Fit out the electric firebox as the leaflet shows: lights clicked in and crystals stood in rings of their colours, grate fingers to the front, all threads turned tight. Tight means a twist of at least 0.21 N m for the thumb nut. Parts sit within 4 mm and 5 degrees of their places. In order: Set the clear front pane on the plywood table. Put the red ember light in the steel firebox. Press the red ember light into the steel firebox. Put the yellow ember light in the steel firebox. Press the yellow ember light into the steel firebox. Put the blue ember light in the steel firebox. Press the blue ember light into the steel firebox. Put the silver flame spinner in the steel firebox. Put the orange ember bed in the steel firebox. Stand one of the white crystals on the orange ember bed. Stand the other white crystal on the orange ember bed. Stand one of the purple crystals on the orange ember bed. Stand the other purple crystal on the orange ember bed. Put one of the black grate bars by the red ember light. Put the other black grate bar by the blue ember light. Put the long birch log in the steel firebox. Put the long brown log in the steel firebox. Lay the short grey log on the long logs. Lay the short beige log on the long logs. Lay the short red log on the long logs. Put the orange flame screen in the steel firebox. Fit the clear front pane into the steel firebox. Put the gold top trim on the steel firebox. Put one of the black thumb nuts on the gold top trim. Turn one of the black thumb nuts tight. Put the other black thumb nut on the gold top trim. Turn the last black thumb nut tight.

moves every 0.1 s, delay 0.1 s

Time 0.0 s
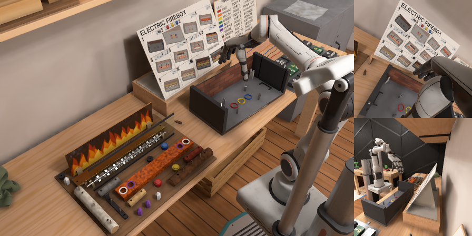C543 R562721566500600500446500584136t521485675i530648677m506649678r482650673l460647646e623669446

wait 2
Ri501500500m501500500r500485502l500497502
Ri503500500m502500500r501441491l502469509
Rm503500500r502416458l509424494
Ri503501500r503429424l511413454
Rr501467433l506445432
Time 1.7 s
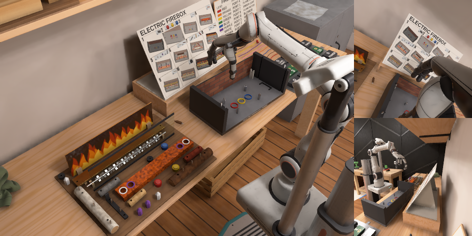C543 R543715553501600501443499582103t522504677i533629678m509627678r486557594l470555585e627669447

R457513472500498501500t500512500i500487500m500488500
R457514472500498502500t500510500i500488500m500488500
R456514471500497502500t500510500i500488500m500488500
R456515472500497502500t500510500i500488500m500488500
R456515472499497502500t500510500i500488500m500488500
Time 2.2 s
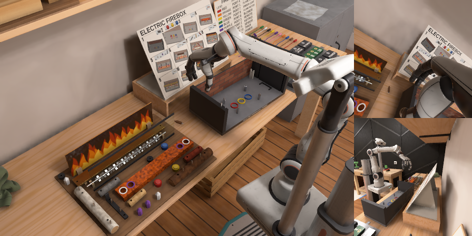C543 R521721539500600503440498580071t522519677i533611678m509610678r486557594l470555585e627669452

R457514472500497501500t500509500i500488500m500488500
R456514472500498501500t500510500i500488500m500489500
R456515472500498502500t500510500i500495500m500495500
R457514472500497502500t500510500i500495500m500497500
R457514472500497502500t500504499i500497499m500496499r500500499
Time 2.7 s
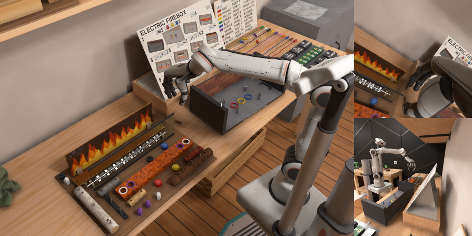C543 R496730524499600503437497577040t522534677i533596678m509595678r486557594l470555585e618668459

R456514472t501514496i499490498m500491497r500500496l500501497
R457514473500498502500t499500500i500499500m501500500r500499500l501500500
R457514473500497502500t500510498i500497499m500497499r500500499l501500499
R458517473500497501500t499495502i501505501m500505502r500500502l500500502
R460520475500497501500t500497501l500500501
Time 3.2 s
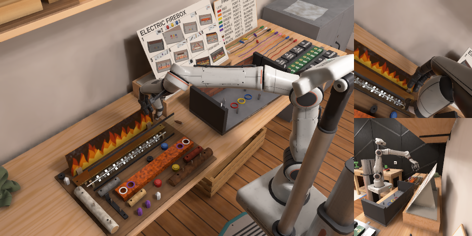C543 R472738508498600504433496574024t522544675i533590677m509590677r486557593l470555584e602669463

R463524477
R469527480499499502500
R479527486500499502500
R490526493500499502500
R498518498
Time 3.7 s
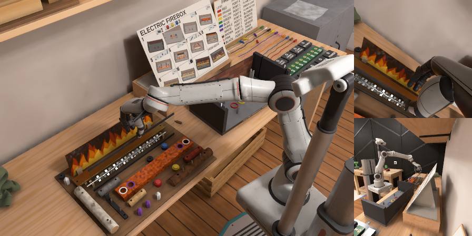C543 R455752497498600505431495572033t521539676i534594678m509593678r486557594l470555585e585674463

R501508501
hold
hold
hold
hold
hold
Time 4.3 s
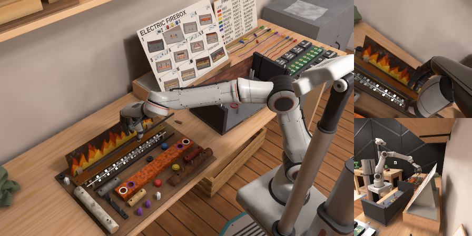C543 R454755497497600504431495572033t521539676i534594678m509593678r486557594l470555585e584674463

R502498501
hold
R502499500
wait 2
R502509502
R502518503500499500500
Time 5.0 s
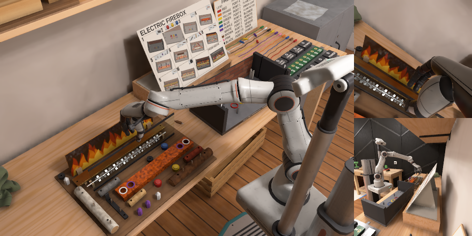C543 R454755497497600504431495572033t521539676i534594678m509593678r486557594l470555585e584674463

R502519503
R501513501
R501511500
R501510500
R501506500
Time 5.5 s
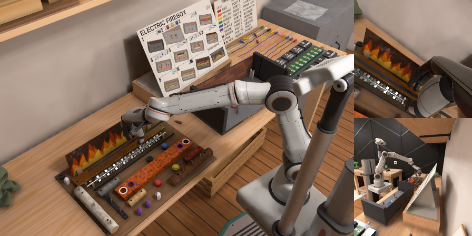C543 R455764498497600504430495571033t521539676i534594678m509593678r486557594l470555585e583675464

hold
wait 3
Rt500505500i500496500m500495500
hold
Rt500505500i500496500m500494500
Rt500504500i500496500m500494500
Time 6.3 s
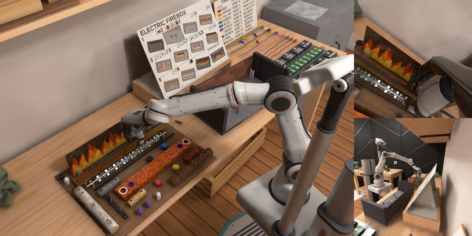C543 R454766498497600504430495571026t521543676i534591678m509590678r486557594l470555585e582675464

Rt500503500i500496500m500495500
Rt500503500i500495500m500494500
Rt500504500i500495500m500494500
Ri500495500m500494500
Rt500504500i500495500m500494499
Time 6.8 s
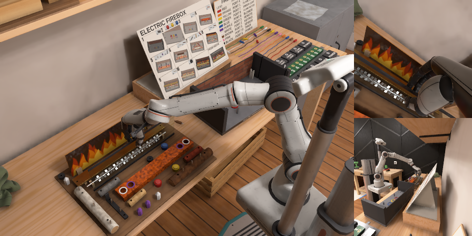C543 R455766498497600504430495571014t522548676i534584678m509581678r486557594l470555585e582675464

Rt500504500i500495500m500494499
Rt499504500i500495500m500496500
Rt499501500i500495500m501500500
Ri500499500m500499500
Rt501514496i498495498m499493497r500500498l500500498
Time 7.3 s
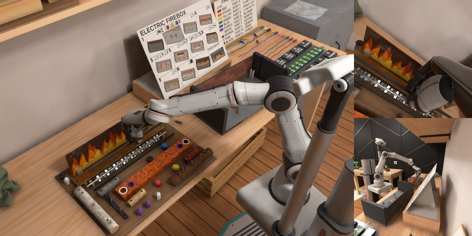C543 R454766498497600504430495571003t521552677i534577678m509575678r486557594l470555585e582675464

Rt503527490i497489495m498487493r500500496l501500496
Rt504536484i496485493m498482490r500500496l501501496
R501496500r500500496l501501496
R501489500t505534485i497485493m500481490r500500496l501501496
R501479502r500501496
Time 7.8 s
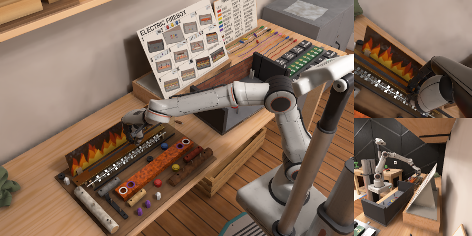C543 R455766498497600504430495571000t520555676i532574677m505574678r486557589l470556580e582675464

R500471504i497483493r500501496l501501497
R497462509i496484493r500501496l500501497
R494455515
R492452521t504534485r499501496l500501497
R489453527
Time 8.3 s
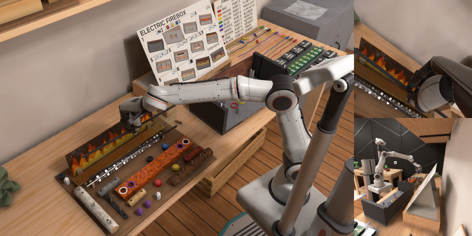C543 R453750502497600504430495572000t522555676i534575677m505573678r486558583l470558575e583675464

R488456530
R487459532t503534485r500502498l500501499
R487461531
R489468527
R493479518
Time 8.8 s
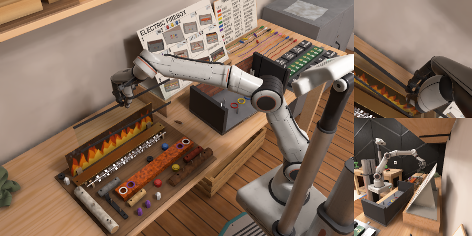C543 R445727518497600504430496572000t521555676i534575677m505573678r486560580l469559573e573680471

R498489508
hold
R502497499
hold
hold
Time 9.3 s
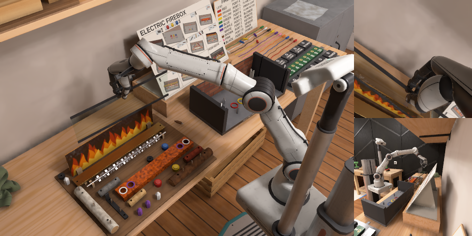C543 R443722523497600504430495572000t521555676i534575677m505573678r486560580l469559572e569683473

Rt502534485i495483492m502482489r499501499 B500501500
B504508500
B510521500
Rm497485491r500501500 B516535500
B520544501
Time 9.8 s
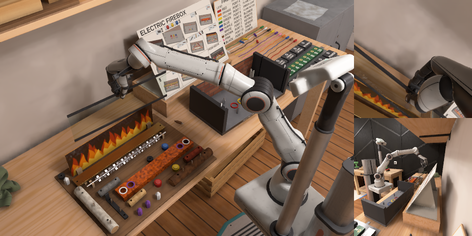C543 R439721523496600504430494572000t522555676i531575677m511573677r485561579l469560572e565683472

B522549501
B521546500
B518538500
B512527500
B505511500
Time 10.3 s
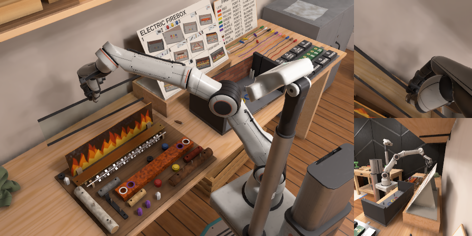C543 R412722518497600504430495571000t522555676i531575677m510573677r486561579l469560572e538683468

hold
hold
hold
Rt501533485i498484493m497483491
hold
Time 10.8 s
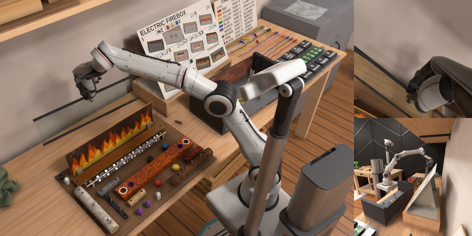C543 R410721518497600504430495572000t522555676i531575677m510573677r486561579l469560572e536683468

hold
Rm504482490
hold
hold
R498509508t499534485m498485491
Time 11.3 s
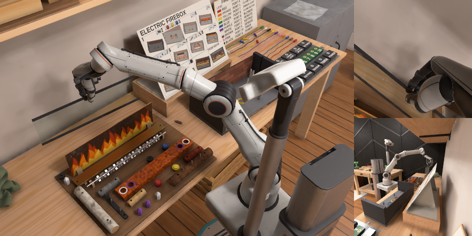C543 R409722518497600504430495572000t522555676i532575677m509572677r486561579l469560572e535683468

R494520518
R490531526
R488534529
R488536529m500484490
R489536528
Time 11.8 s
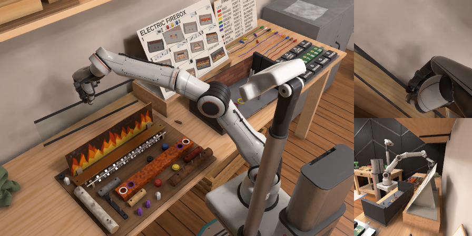C543 R405735528498600504430496571000t521555676i532575677m507573677r486561579l469560572e530688472

R490535526
R491534524m497484491
R494527517
R496520512
R498516507
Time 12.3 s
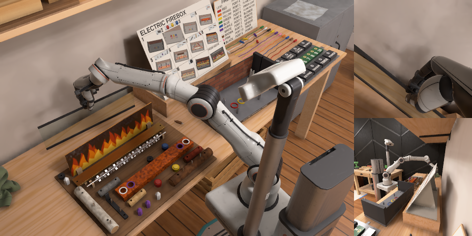C543 R399755541498600503430496571000t522555676i532575677m510573677r486561579l469560572e523697479

R499516505
R500510501
R501501500
hold
hold
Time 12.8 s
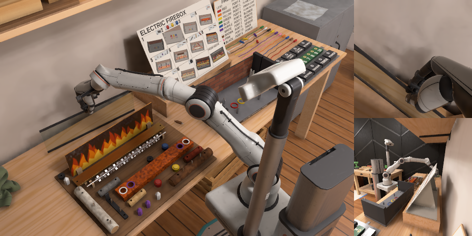C543 R397762543497600504430495571000t522555676i532575677m510573677r486561579l469560572e522698480

hold
hold
R502498499
hold
R502497499
hold
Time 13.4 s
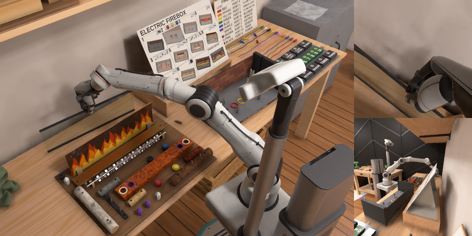C543 R398762543497600504430495571000t522555676i532575677m510573677r486561579l469560572e522698480

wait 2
R501499500
R501501500t498533486i498485494
R501502500
R501503500
R501503500499500500500
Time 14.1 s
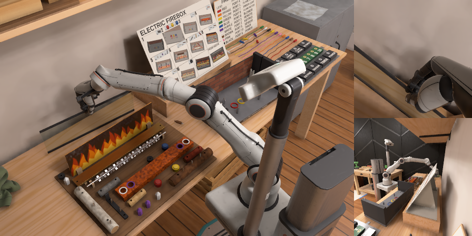C543 R397763543497600504430495571000t522555676i534575677m510573677r486561579l469560572e522698480

R501503500
R501502500t499534485i497487494
R502502500500500499500
R501502500
R501502500
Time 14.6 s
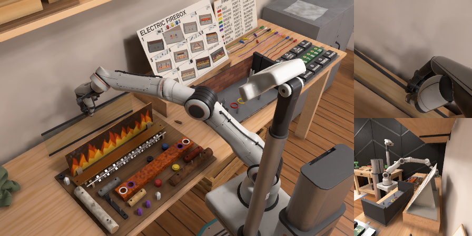C543 R397765543498600503430496571000t522555676i534574677m510573677r486561579l469560572e521699481

R501501500
R502500500
R502500500
R501500500
R501500499
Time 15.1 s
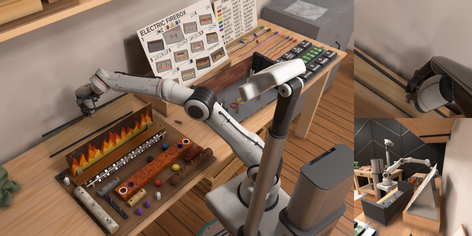C543 R397767543498600503430496571000t522555676i534574677m510573677r486561579l469560572e521700481

hold
R502499499
R502500500
R501500500499500500500
R501501500
